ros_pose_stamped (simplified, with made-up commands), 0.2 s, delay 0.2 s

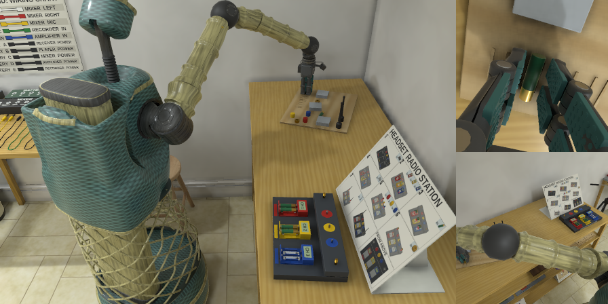R 858 -481 33, 0 0 -100, -100 -9 0, 24. Base. Camera -880 -1000 901, 71 41 -57, 47 -88 -5
pose: {position: {x: 0.8578, y: -0.4815, z: 0.0331}, orientation: {x: 0.739, y: -0.674, z: -0.001, w: 0.001}}
gripper: {position: 0.0240}
base: {forward: 0.0000, left: 0.0000, turn_left: 0.000}

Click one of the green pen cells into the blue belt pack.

pose: {position: {x: 0.8575, y: -0.4827, z: 0.0326}, orientation: {x: 0.739, y: -0.674, z: -0.001, w: 0.001}}
gripper: {position: 0.0080}
base: {forward: -0.0001, left: 0.0000, turn_left: 0.000}
